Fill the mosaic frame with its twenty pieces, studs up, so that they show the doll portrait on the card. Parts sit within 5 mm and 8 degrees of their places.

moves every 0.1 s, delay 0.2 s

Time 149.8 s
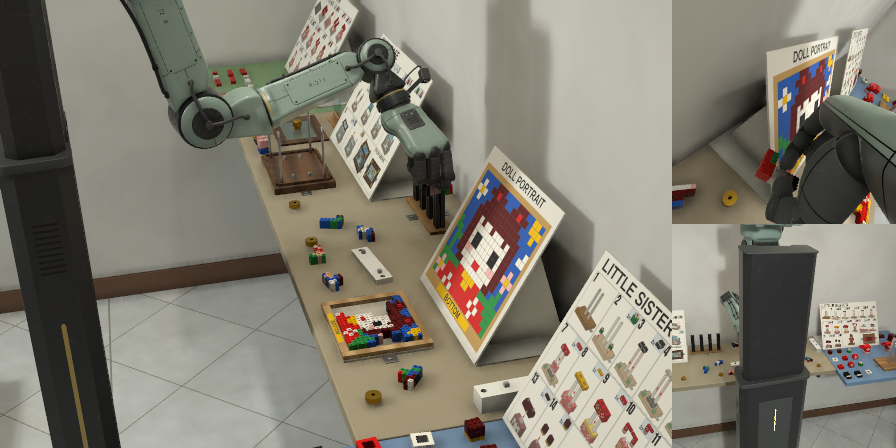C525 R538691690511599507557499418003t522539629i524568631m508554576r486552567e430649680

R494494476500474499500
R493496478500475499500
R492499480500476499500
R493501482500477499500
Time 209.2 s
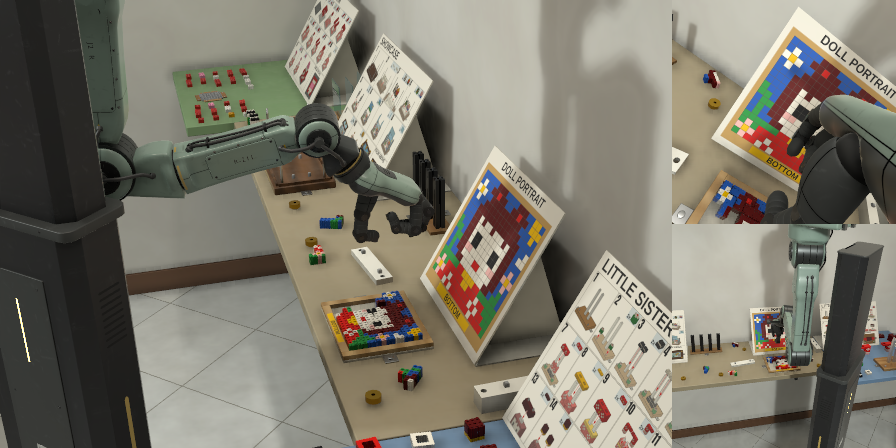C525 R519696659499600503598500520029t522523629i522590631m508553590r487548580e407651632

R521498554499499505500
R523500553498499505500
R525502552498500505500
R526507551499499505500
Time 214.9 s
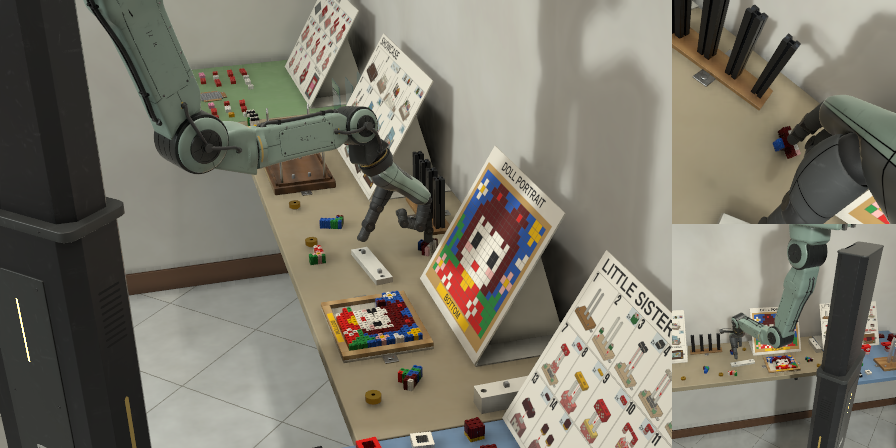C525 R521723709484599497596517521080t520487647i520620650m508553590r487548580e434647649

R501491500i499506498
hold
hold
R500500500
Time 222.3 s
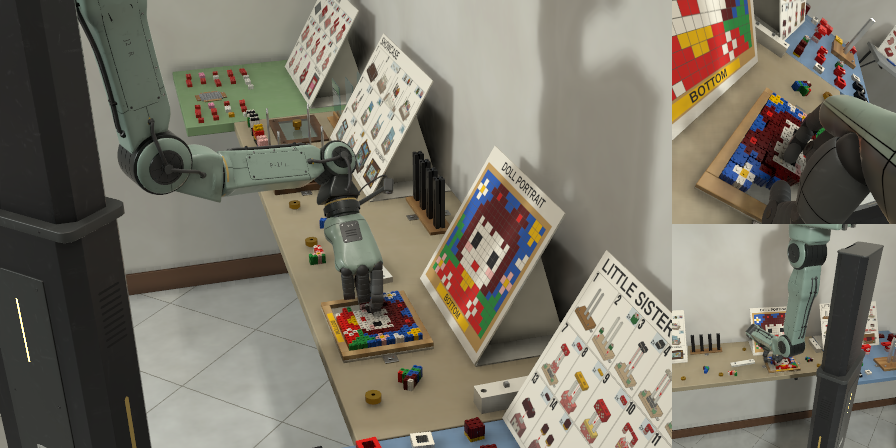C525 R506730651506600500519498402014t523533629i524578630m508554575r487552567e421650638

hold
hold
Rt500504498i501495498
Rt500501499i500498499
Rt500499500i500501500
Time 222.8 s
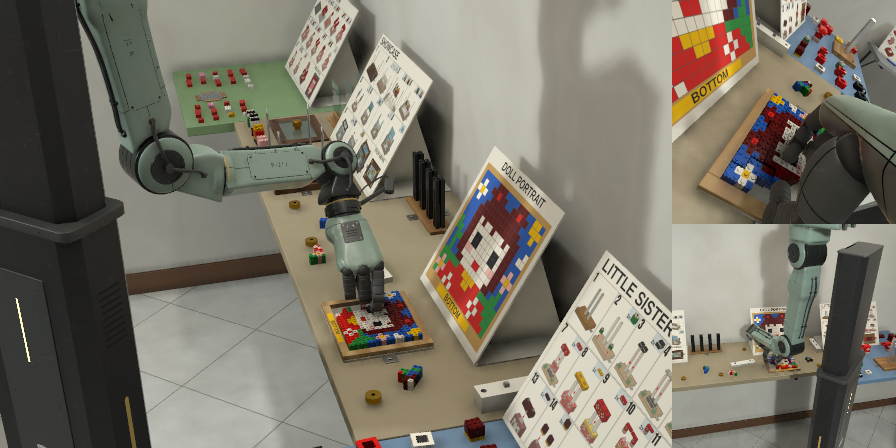C525 R506730651506600500519498402014t523533629i524578630m508554575r487552567e421650638

hold
Rt500498500i500501500
Rt500496500i499504500m500499505r500498504
Ri499505500m500498509r500499506
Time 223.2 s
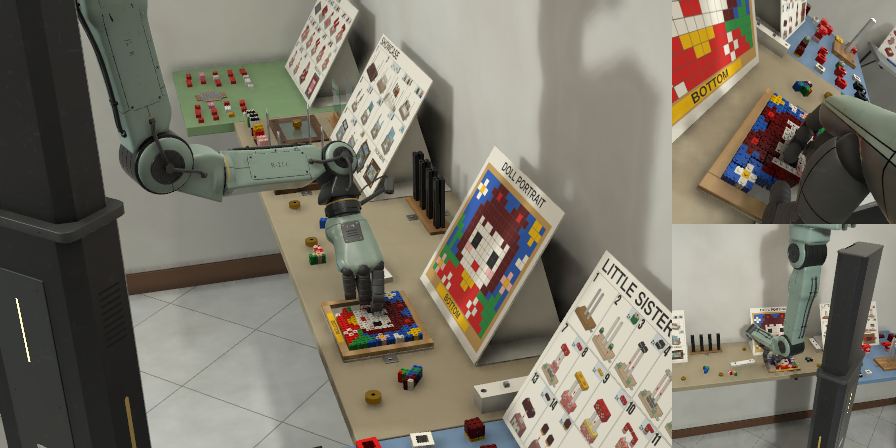C525 R506730651506600500519498402015t522532629i524579630m508554575r487552567e421650638

Rm500498509r500499506
R500499501500499500500m500500507r500499507
R499496503500496500500m500500505r500499506
R499493506500492500500r500499504
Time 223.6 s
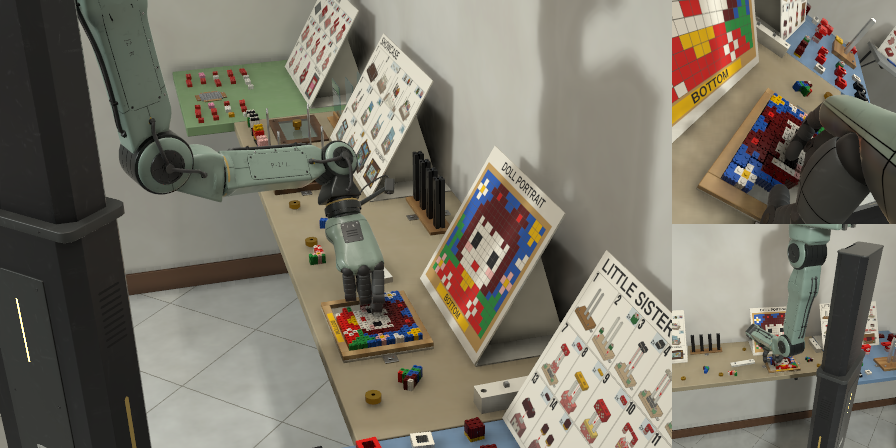C525 R506730651506600500519498402020t522529629i523584631m508552586r487549575e421650638

R498494515500484500500m500500502
R496497524500477500500
R494498533500472500500r500500501
R493499541500468501500
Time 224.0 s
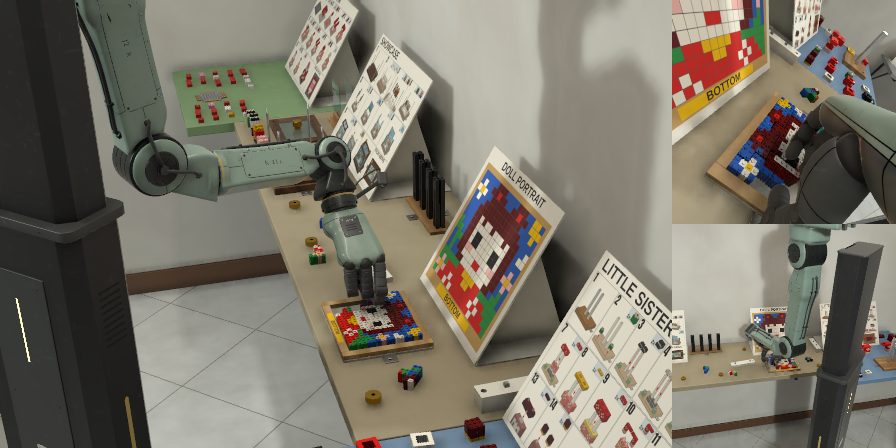C525 R506727656506600501537498407020t522529629i523584631m508552589r487549579e417651636

R493499547500465501500
R493499550500463500500
R492499551500463500500
R492498551501463501500
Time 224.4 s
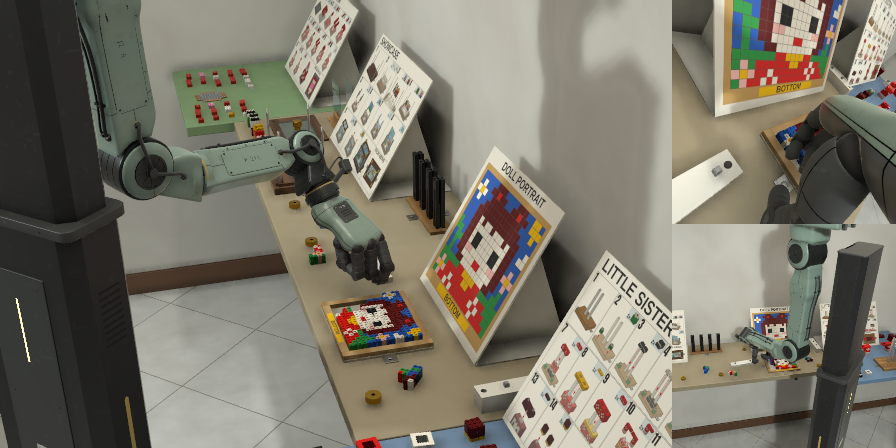C525 R503727675504600502577498436020t522529629i523584631m508552589r487549580e412651633

R492498551501462501500
R492498550501462500500
R492499548501464500500
R493499545501466500500
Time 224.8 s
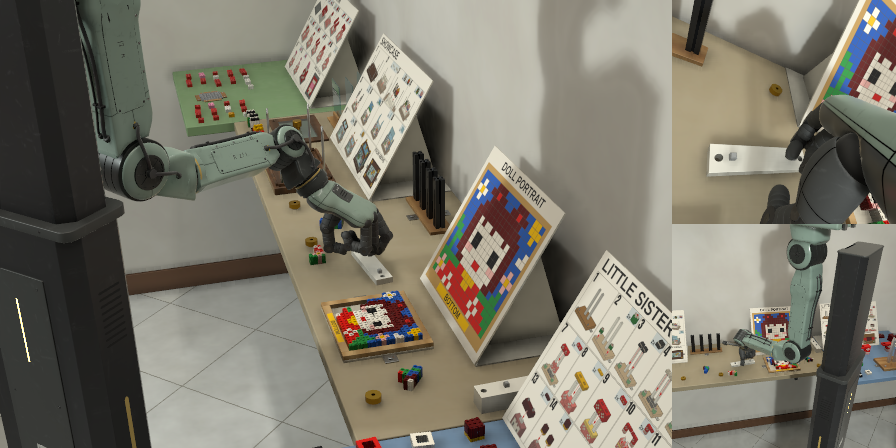C525 R500726698502600502599498489020t522529629i523584631m508552589r487549580e412651633

R494498541501468500500
R495497537501470500500
R495498535501471500500
R495498533501472500500
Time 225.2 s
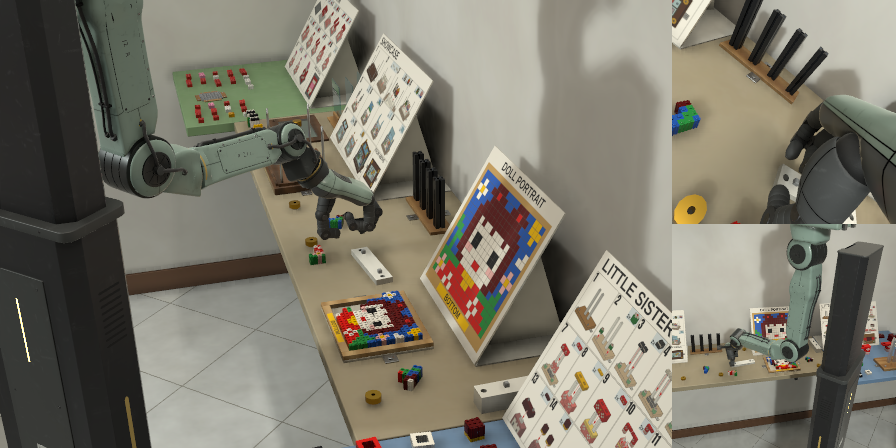C525 R497725719501600502590498544020t522529629i523584631m508552589r487549580e416651637

R495498531501473500500
R496498530501474501500
R496499528500474501500
R496499527500474500500
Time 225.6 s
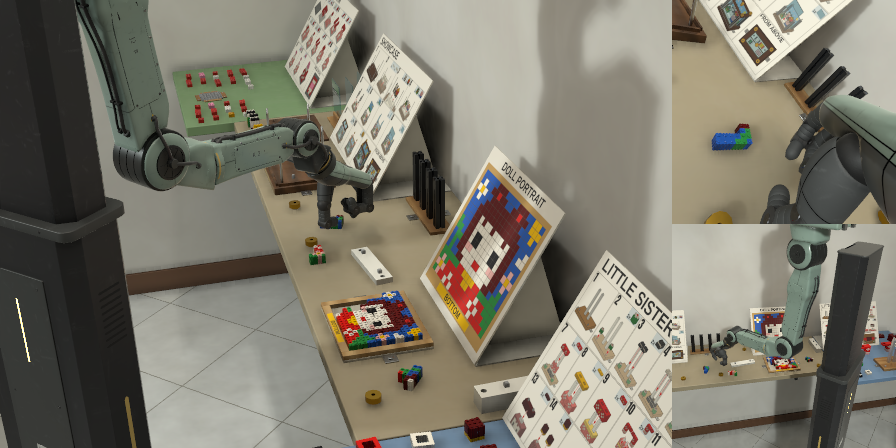C525 R495725731501600502568498574020t522529629i523584631m508552589r487549580e422650644

R497499524501474500500
R498499520501476501500
R498501514501481501500
R499503508501486500500
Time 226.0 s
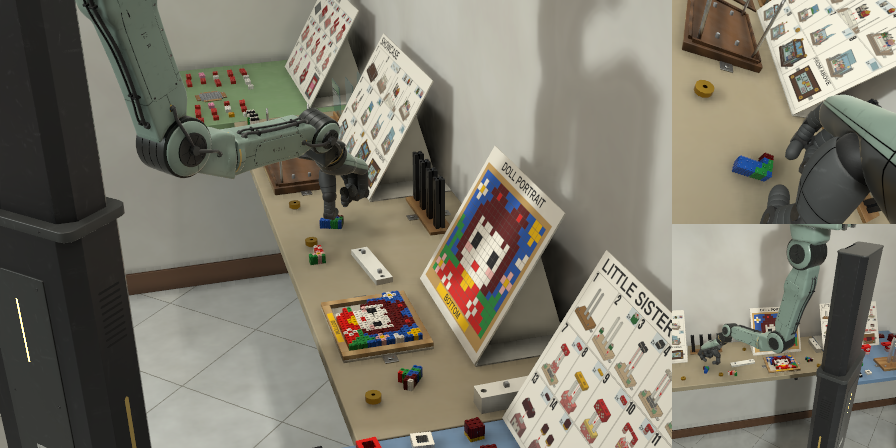C525 R493725743501600501534498594020t522529629i523584631m508552589r487549580e431647652

R499502503501493500500
R500500501500498501500
hold
hold
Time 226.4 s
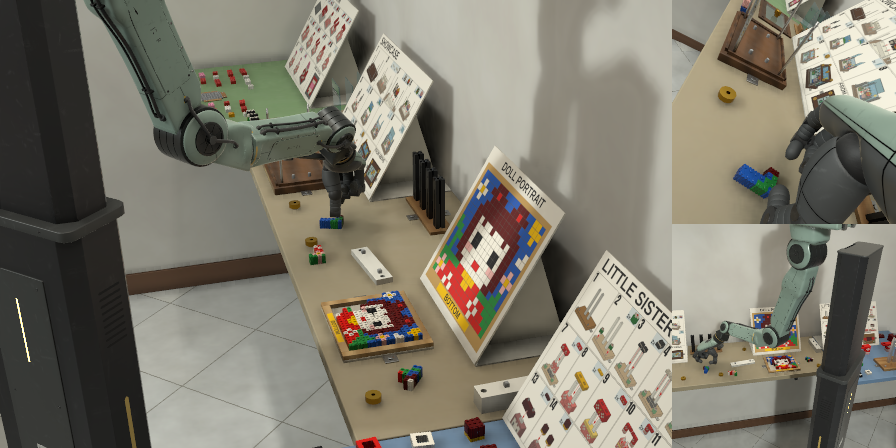C525 R493725746501600502517498599020t522529629i523584631m508552589r487549580e434646655

R500506500
R500512500
R500513500
R500511500
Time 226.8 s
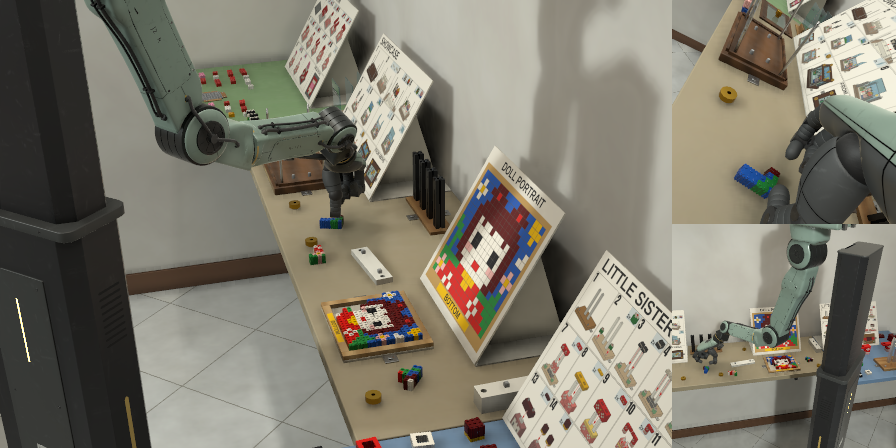C525 R493727746500600502517498599020t522529629i523584631m508552589r487549580e435646656

R500508500
R500504500
R500502500
hold
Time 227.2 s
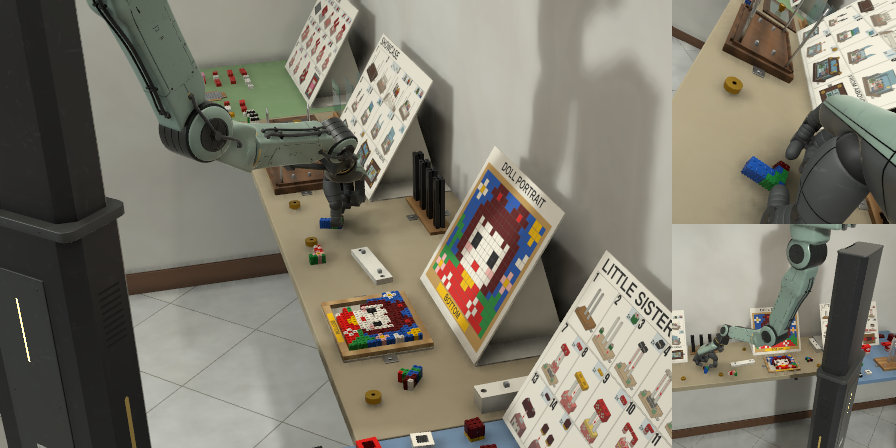C525 R493732746500600502517498599020t522529629i523584631m508552589r487549580e436645657

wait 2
Rt500504500i500496500
Rt500505500i501495500
Ri501495500
Ri501495500
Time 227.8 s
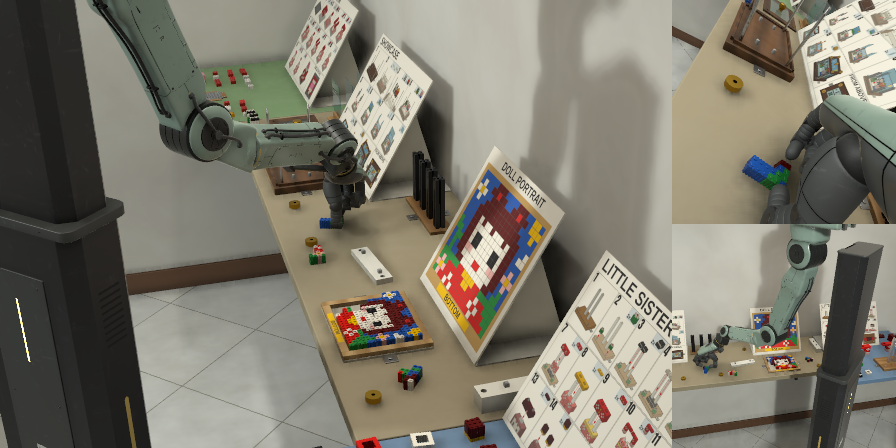C525 R493732746500600502517498599017t522531629i523582631m508552589r487549580e436645657

Rt500501500i500495500
Rt500498499i500499499
Rt500501498i500498498m500500498r500500498
Rt501504498i501496498m500500496r500500496
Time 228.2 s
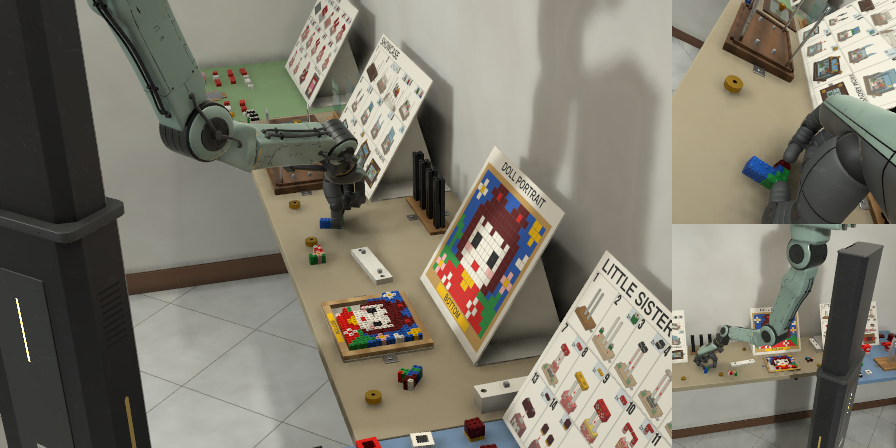C525 R493732746500600502517498599013t522532629i523577631m508552589r487549580e436645657

R500496500
R500489500t500506498i501494498m500500496r500500496
R500487498500505500500i501493498m500500496r500500497
R502490493500513500500m500500496r500500497
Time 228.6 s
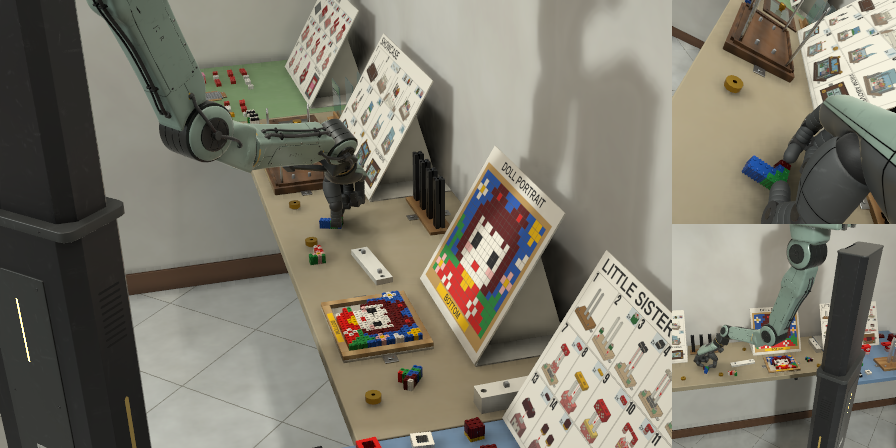C525 R493731746500600502517498599013t523533629i524578631m508552585r487549576e435645656

R503494488500519500500m500500496r500501497
R504496482500523500500
R505497479500525500500t500505498m500500496r500501497
R505497477500526500500
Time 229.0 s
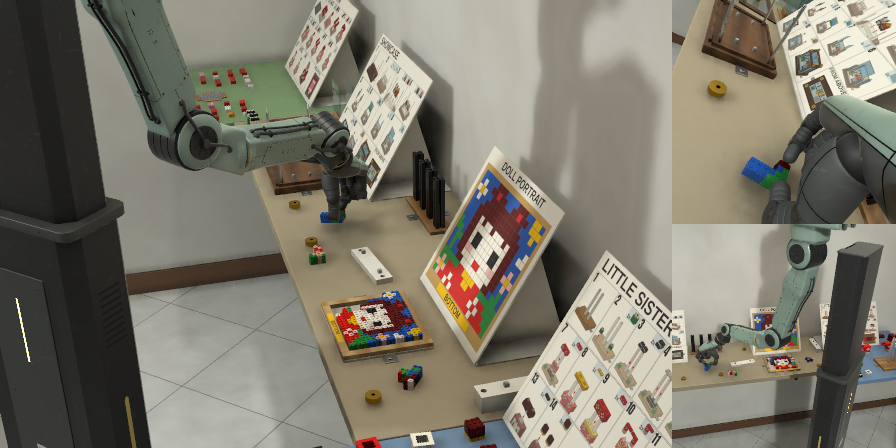C525 R494727741500600502543498590013t523533629i524578631m508552580r487550572e428648650

R505497475500526500500m500501498r500501497
R505497473500526499500
R505497471499527499500
R505497470499527500500
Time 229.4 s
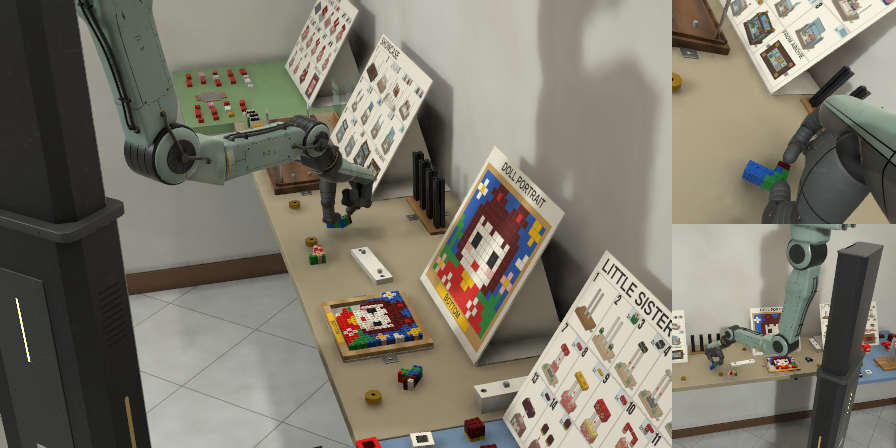C525 R496725731500600503571498570013t523533629i524578631m508553577r487551569e420650642

R506497468500527500500
R505498464499530500500
R505498461499532500500
R505497457499534500500
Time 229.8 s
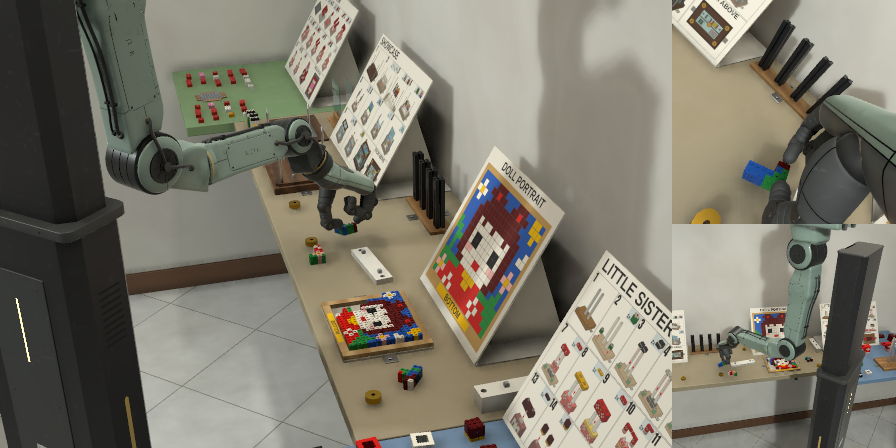C525 R498724717501600503594498535013t523533629i524578631m508553577r487551568e415651636

R505497454499536500500
R505497452499537500500
R504497450498537500500
R503497449498537500500
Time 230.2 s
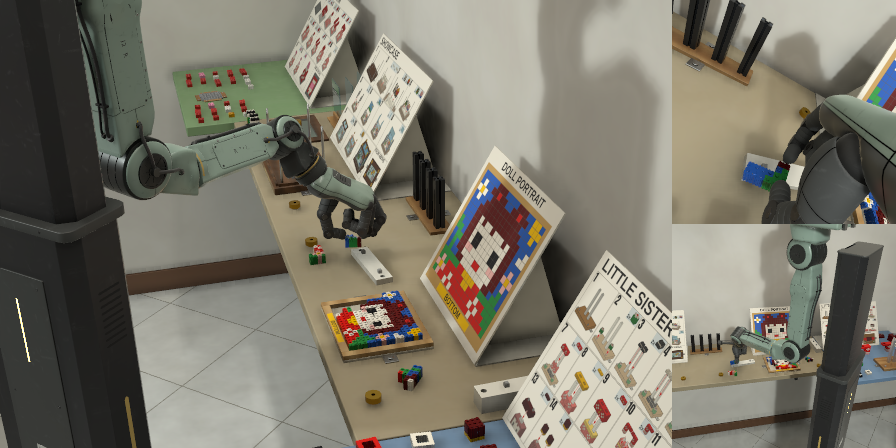C525 R500722698502600503598499482013t523533629i524578631m508553577r487551568e412651633

R503498450499537500500
R502499452499535501500
R501500456498533501500
R501501461498530501500
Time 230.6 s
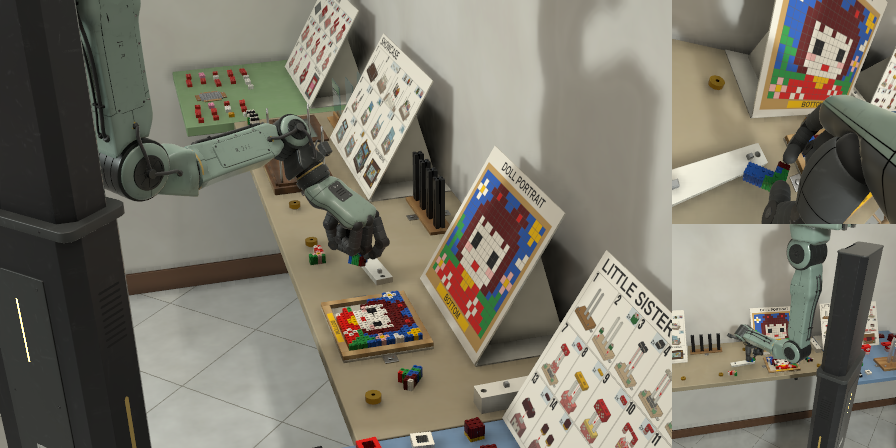C525 R501721675503600502573499432013t523533629i524578631m508553577r487551568e412651633

R501501467498527501500
R500502474499523501500
R500504480499519501500
R500508488499513500500
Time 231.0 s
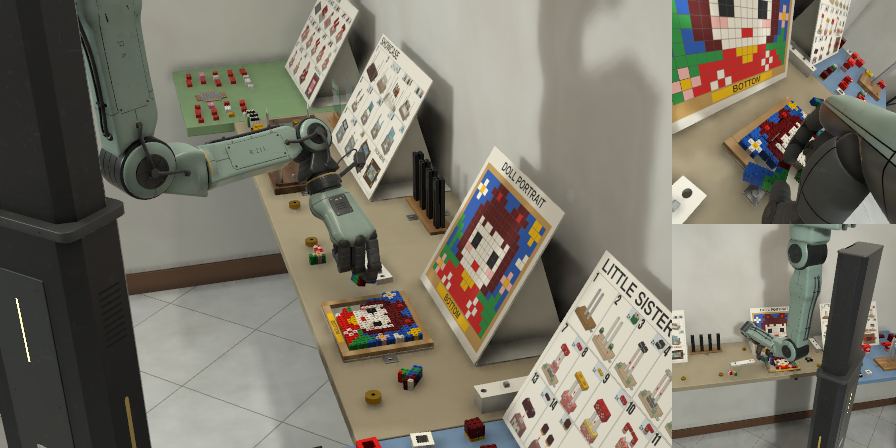C525 R501721659503600500538499407013t523533629i524578631m508553577r487551568e416651636

R499510495499507500500
R499507499
R500502500
hold
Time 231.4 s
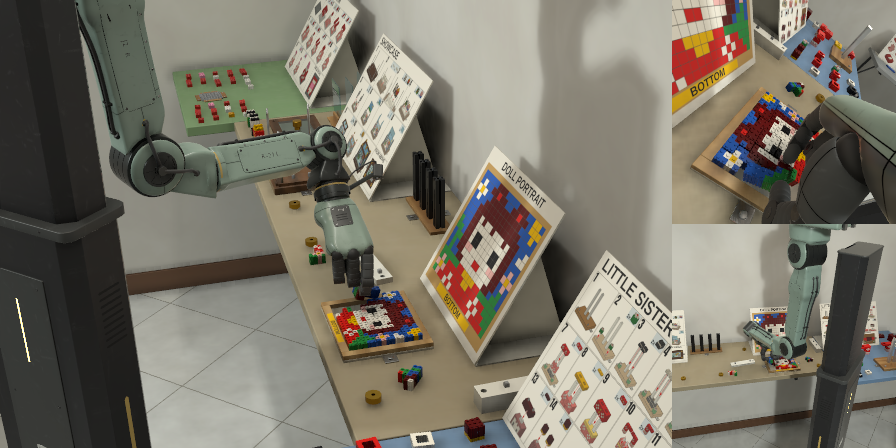C525 R501724654503600499521498402013t523533629i524578631m508553577r487551568e418651637

hold
R500493500i501492496m500501499r500501499
R500488502
R496492509500498500500
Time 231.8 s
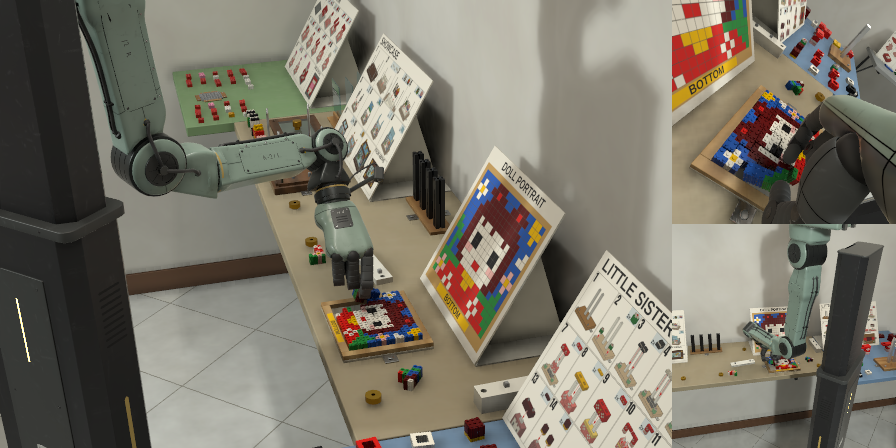C525 R501723654503600499522498402013t523533629i524578631m508554576r487551568e418651637

R491498517500495501500
R486502525499488501500
R483504530500481501500
R481502530500479501500
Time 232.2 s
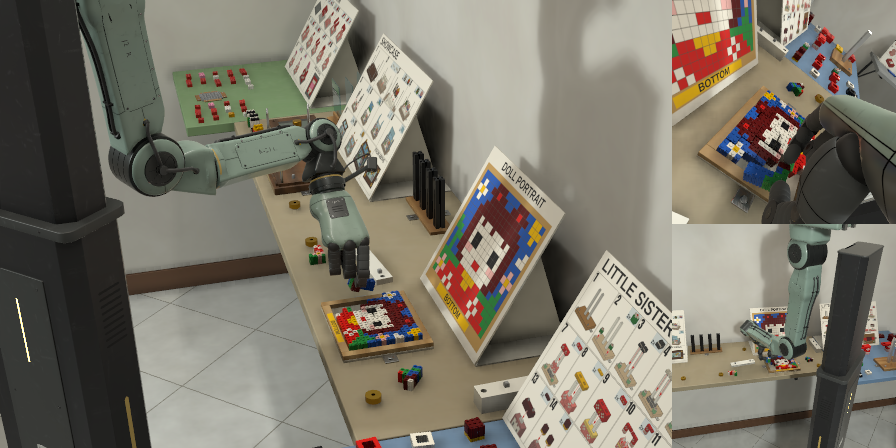C525 R498722662502600498531498405014t523533629i523578631m508554576r487552567e417651637

R482499528500479501500
R484499523500480501500
R487501517501483501500
R493505510501489501500
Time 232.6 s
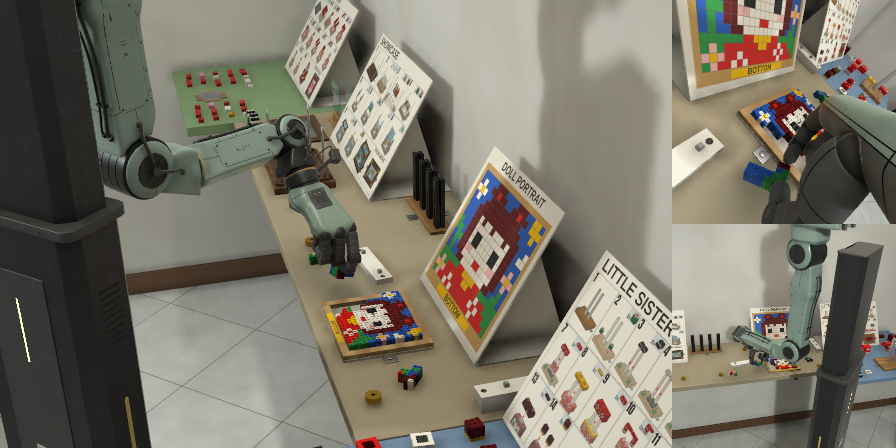C525 R489722675502600498561497421014t523533629i523578631m508554576r487552567e412651633

R497509504501495501500
R499507502501498500500
hold
hold
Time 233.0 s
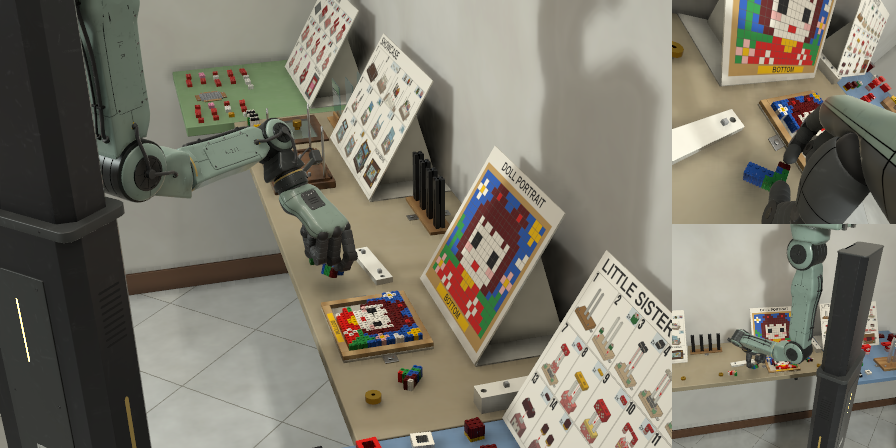C525 R488725677501600499567498426014t523533629i523578631m508554576r487552567e411651631

hold
R500503500
R500506500
R500506500
R501505500
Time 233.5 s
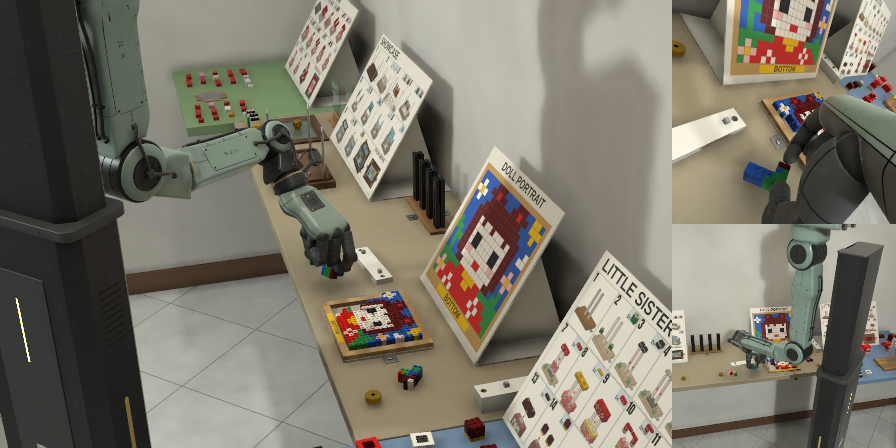C525 R488726677501600499567498426014t523533629i523578631m508554576r487552567e411651631

R500504500
R500503500
hold
hold
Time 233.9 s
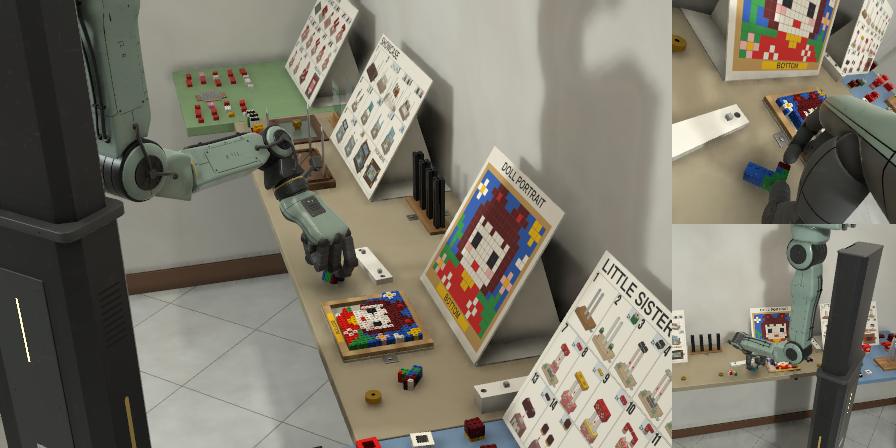C525 R488728677501600499567498426014t523533629i523578631m508554576r487552567e411651632

R500500500
hold
hold
Rt499504498i501494497
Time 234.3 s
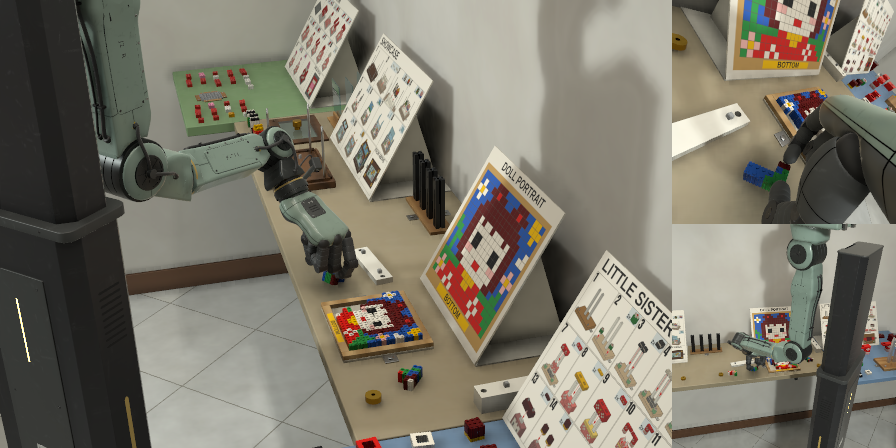C525 R488728677501600499567498426014t523533629i523578631m508554576r487552567e411651632

Rt500501499i501498499
Rt500499500i500501500
hold
Rt500498500i499501500
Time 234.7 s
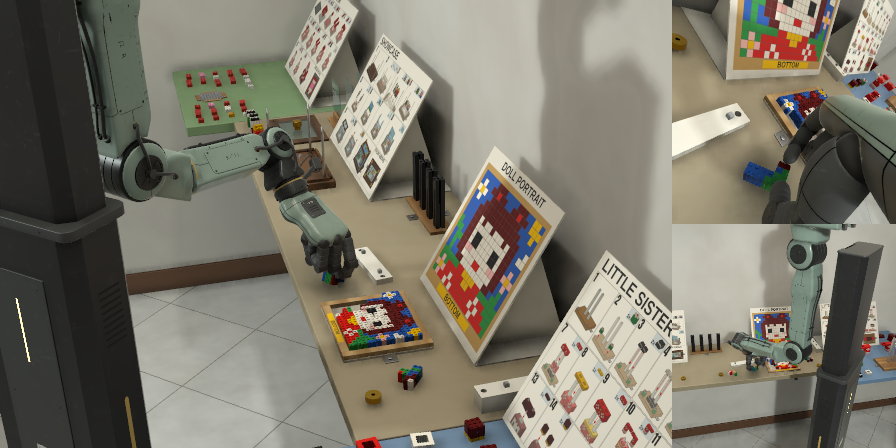C525 R488728677501600499567498426014t523533629i524578631m508554576r487552567e411651632

Rt500497500i499504500m500499505r500498505
Rt500496500i500505500m500498509r500498506
Rt500498500i500504500m500498509r500499507
Rm500500507r500499507
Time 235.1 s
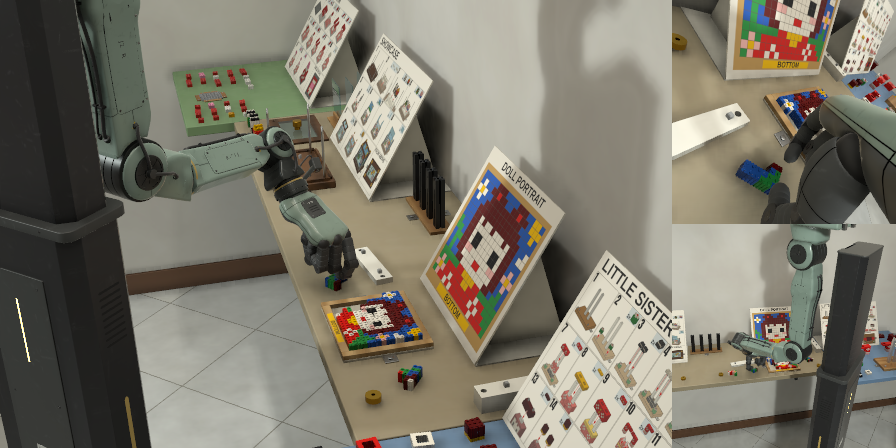C525 R488728677501600499567498426019t523529629i523582631m508553581r487550571e411651632

Rm500500505r500499506
hold
R500496499m500500502
R500493498r500500501
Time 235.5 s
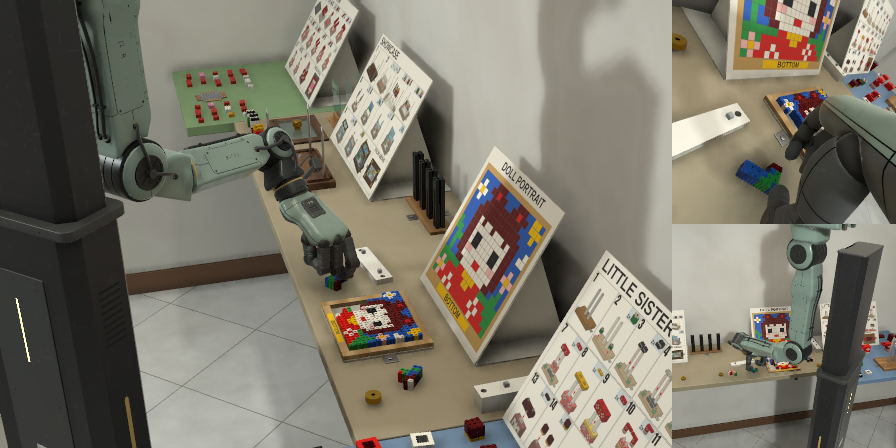C525 R488728677501600499567498426020t523529629i523584631m508552589r487549579e411651632

R500494499
R500496501
R500498502
hold
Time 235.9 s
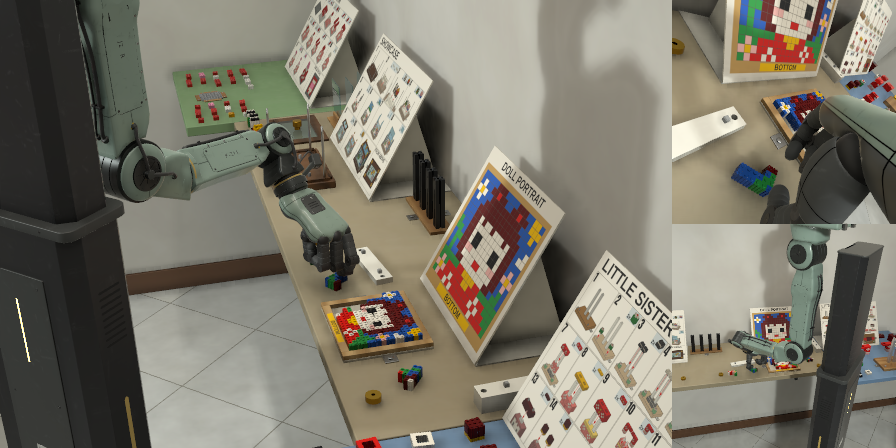C525 R488726677501600499567498426020t523529629i523584631m508552590r487549580e411651631

hold
hold
R502504500500498500500
R503508500500497500500
R502510501500498500500
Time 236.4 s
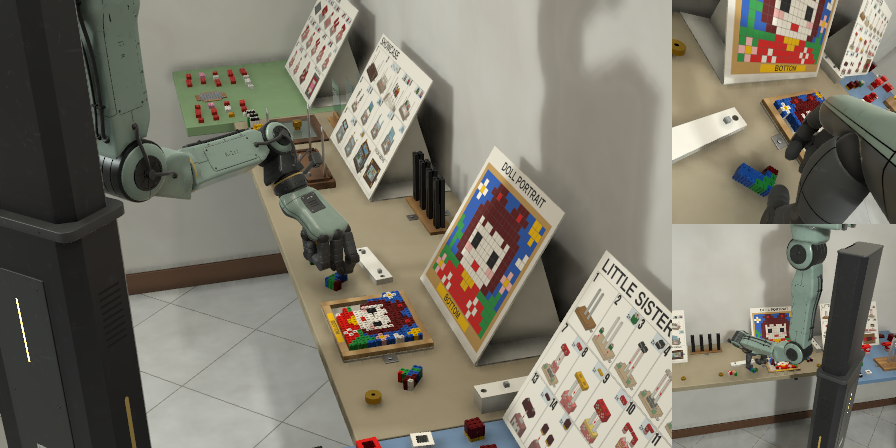C525 R488726677501600499568498426020t523529629i523584631m508552590r487549580e411651631

R501511500
R500510500
R500507500
R500504500
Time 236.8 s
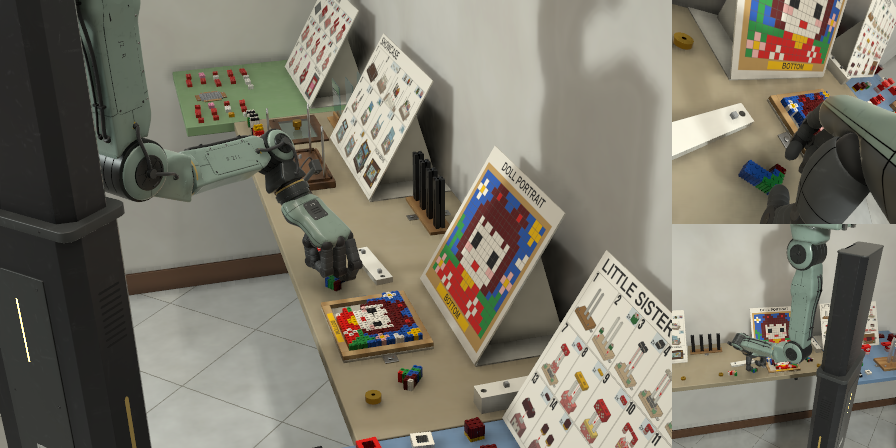C525 R489730677501600499570498428020t523529629i523584631m508552590r487549580e412651632

hold
hold
hold
Rt500504500i500496500
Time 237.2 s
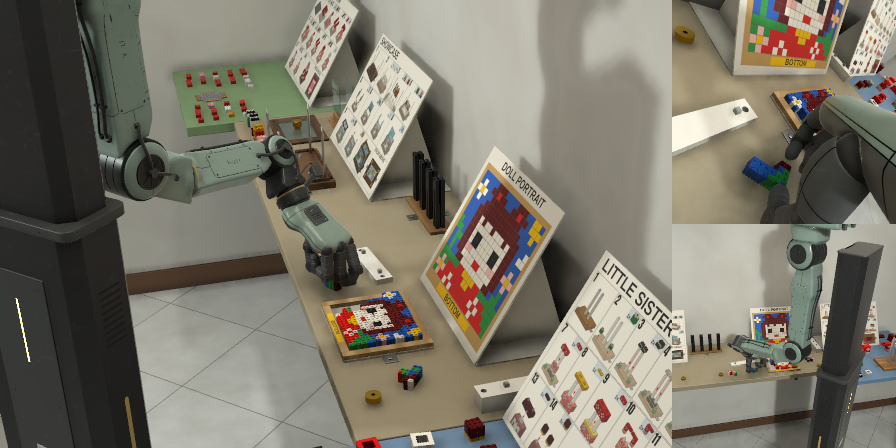C525 R489732677501600499570498428020t523529629i523584631m508552590r487549580e412651633

Rt499505500i500494500
Rt500505500
Ri501494500
Rt500498499i500499499
Rt500499498i500497498m500500499r500500499
